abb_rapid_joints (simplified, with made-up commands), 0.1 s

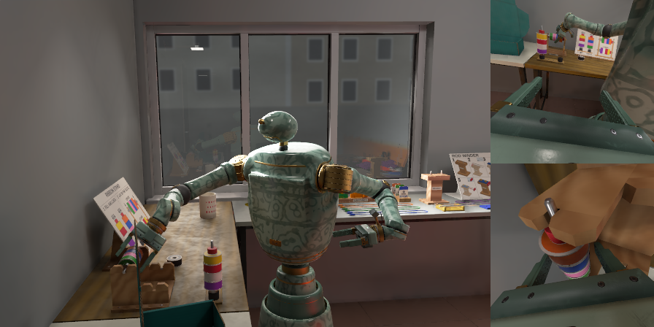R joints 80 25 -72 76 53 -79 21, 732 -167 935, 74 -6 -67, -54 54 -64, 81. L joints -66 5 51 137 164 -93 103, 148 285 943, 62 -77 -15, -78 -63 -4, 110. Torso joints 274. Base. Camera 1375 881 1419, -75 -64 -14, -65 76 -2
T_ROB_R: MoveAbsJ [80.4,25.1,-71.7,76.3,53.3,-78.6,21.1], v10, fine, tool0;
T_ROB_R: g_MoveTo 80.7;
T_ROB_L: MoveAbsJ [-66.3,5.2,50.5,136.6,163.7,-92.7,102.8], v10, fine, tool0;
T_ROB_L: g_MoveTo 110.0;
Set_torso [274.1];
Set_base [0.0,0.0,0.0];

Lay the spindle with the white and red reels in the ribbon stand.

T_ROB_R: MoveAbsJ [81.1,26.6,-70.9,80.9,55.3,-83.1,23.1], v200, fine, tool0;
T_ROB_R: g_MoveTo 85.2;
T_ROB_L: MoveAbsJ [-66.4,5.2,50.5,136.6,163.8,-92.7,102.7], v10, fine, tool0;
Set_base [0.1,-0.1,0.0];
